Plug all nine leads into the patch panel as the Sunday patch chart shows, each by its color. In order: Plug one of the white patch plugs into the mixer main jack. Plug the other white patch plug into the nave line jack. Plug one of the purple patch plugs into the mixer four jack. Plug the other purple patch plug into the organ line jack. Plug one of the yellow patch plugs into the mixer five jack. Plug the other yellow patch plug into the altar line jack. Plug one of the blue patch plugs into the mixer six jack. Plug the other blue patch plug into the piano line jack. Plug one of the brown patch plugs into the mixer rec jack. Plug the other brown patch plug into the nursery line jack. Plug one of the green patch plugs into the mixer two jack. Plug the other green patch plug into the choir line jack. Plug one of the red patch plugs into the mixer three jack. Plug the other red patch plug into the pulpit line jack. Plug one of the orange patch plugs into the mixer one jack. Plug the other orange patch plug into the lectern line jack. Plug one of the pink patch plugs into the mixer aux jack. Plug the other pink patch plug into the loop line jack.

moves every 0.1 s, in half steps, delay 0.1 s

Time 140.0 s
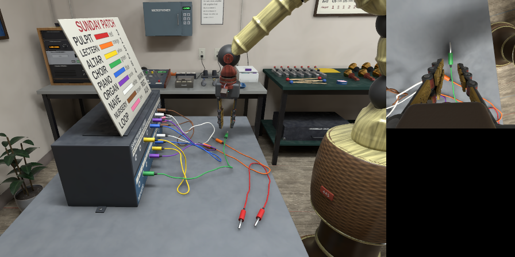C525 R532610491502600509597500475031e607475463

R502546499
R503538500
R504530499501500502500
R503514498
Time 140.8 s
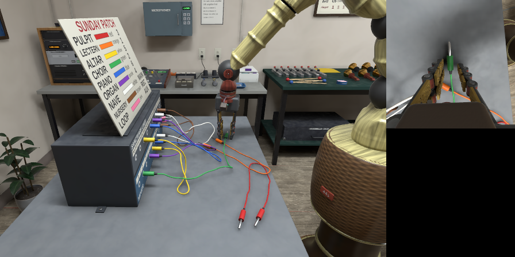C525 R532621491502600509596501474031e603479465

hold
hold
hold
hold
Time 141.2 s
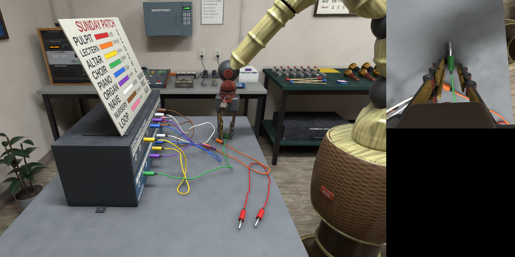C525 R531621491501600508596501474022e603479465

hold
hold
hold
hold
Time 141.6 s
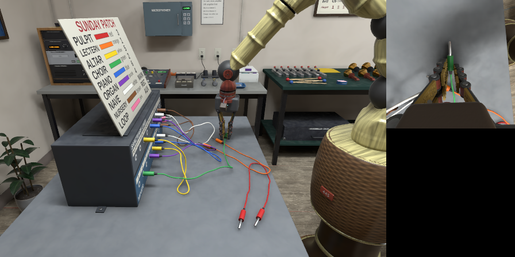C525 R532622491502600508596501474012e603479465

hold
hold
R501470494500496500500
R496444488500490500500
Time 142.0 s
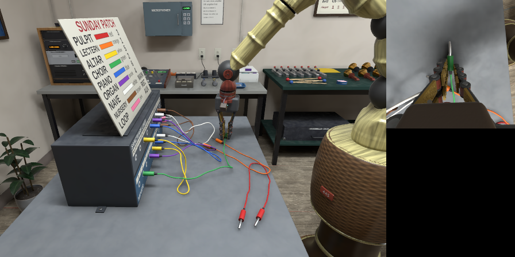C525 R532621490502600508597500474012e604478464

R477426467500468500500
R461430444500446500500
R447432432500434500500
R446434431500430500500
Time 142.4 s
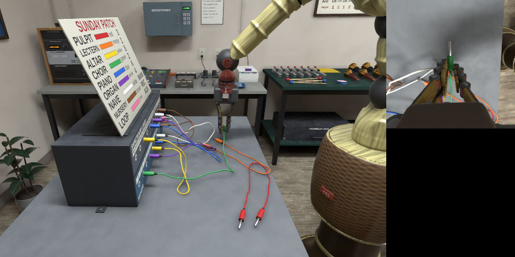C525 R526607482499600509600501502012e607473458

R447436430499430498500
R447438430497430500500
R445442426498430501500
R444446425498428501500
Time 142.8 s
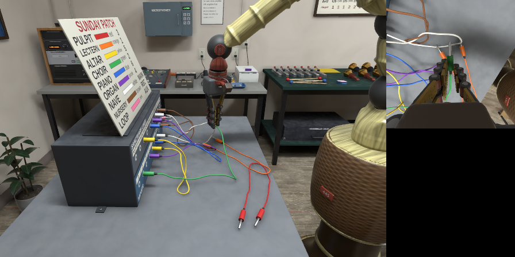C525 R514595467496600508586500551012e607472453

R442450423500428500500
R442454423498430501500
R440458420498430501500
R438464421498430501500
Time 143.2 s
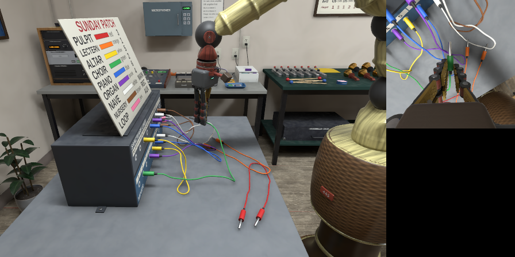C525 R502585451493600505549499587012e602474447

R434474429498436501500
R433490441498446501500
R434510461498464501500
R440526481498480501500
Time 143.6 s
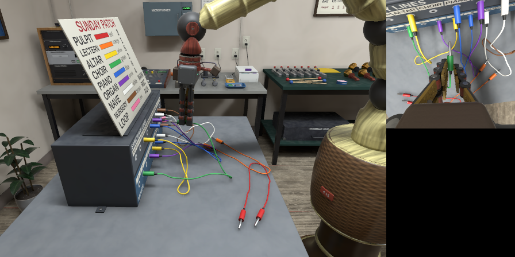C525 R488581436492600501508499600012e591481443

R448532495
R460528501500498503500
R480516503
hold
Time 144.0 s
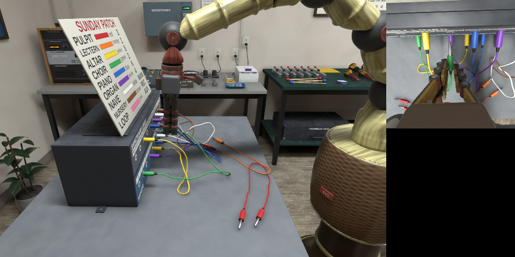C525 R477588435492600501502500600012e583488442

hold
R503496500
hold
hold
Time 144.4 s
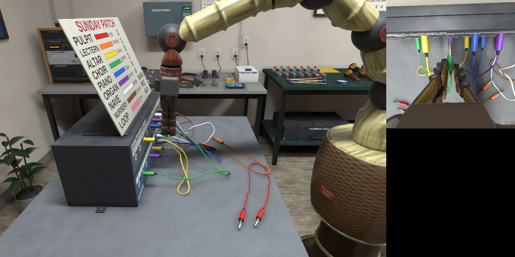C525 R477588435491600501502500600012e583488442

R496496501
R491494502502500499500
R487494503
R486496501
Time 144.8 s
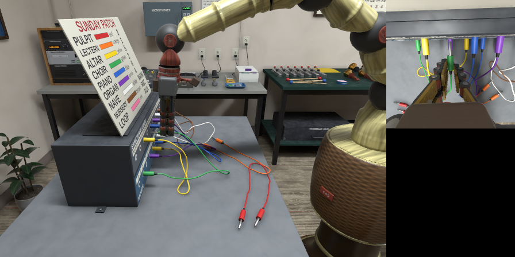C525 R475588435492600501502499600012e581490442

R480496500
R478498502
R471496502
R468496502
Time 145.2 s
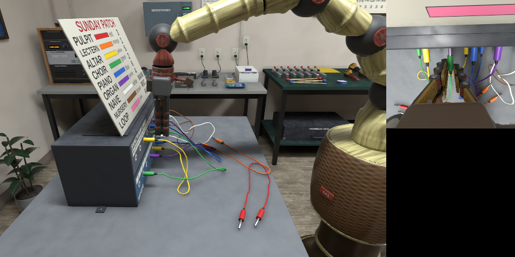C525 R470588435493600501502499600012e577494442

R466496502
R461496502
R467496503
R471496502
